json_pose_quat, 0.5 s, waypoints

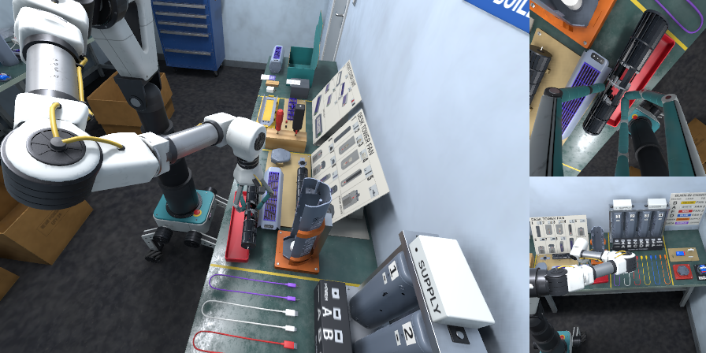R 417 -278 97, 0 -2 -100, -100 -9 0, 31, tips 0 -33 198, 9 15 196, 2 15 192. Base. Camera 500 -735 754, -5 67 -74, 99 12 4
{"arm": {"position": [0.417, -0.278, 0.097], "rotation": [0.007, 0.737, -0.676, 0.007], "gripper": 0.031, "thumb": [0.000, -0.033, 0.198], "index": [0.009, 0.015, 0.196], "middle": [0.002, 0.015, 0.192]}, "base": [0.000, 0.000, 0.000]}

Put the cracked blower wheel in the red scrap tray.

{"arm": {"position": [0.383, -0.276, 0.056], "rotation": [0.007, 0.737, -0.675, 0.006], "gripper": 0.016, "thumb": [0.000, 0.003, 0.187], "index": [-0.015, -0.009, 0.181], "middle": [0.015, -0.009, 0.182]}}
